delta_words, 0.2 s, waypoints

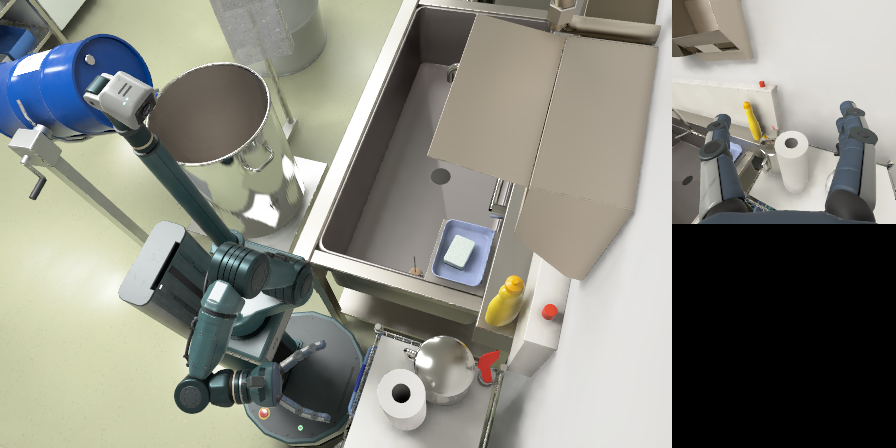R -178 922 170, 100 7 6, 5 6 -100, 106, tips 0 -63 122, 10 62 123, -10 62 123. Camera 1366, -14 88 46, 99 16 0

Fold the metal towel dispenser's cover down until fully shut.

R right 1 up 38 near 1 tipaway 0
